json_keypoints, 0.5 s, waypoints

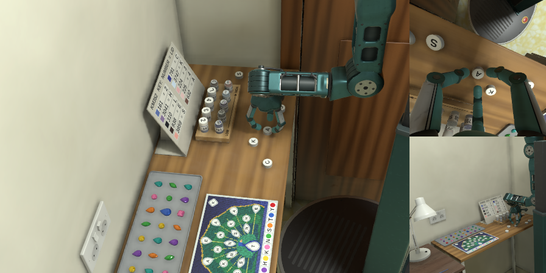R 313 31 36, 0 0 -100, -21 98 0, 38, tips 0 -27 152, 24 14 152, -24 14 153. Base. Camera -205 1067 1258, 40 -55 -74, -86 -51 -9
{"arm": {"points": [313.0, 31.2, 156.4, 319.1, 2.5, 36.4, 307.1, 59.6, 36.3], "thumb": [0.0, -27.2, 152.0], "index": [23.8, 13.7, 152.2], "middle": [-24.1, 13.9, 152.6]}, "base": [0.0, 0.0, 0.000]}

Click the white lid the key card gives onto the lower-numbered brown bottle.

{"arm": {"points": [313.7, 31.9, 133.8, 318.2, 10.6, 13.9, 309.3, 52.7, 13.8], "thumb": [0.0, -20.0, 152.0], "index": [17.0, 10.1, 152.3], "middle": [-15.3, 8.7, 152.7]}}
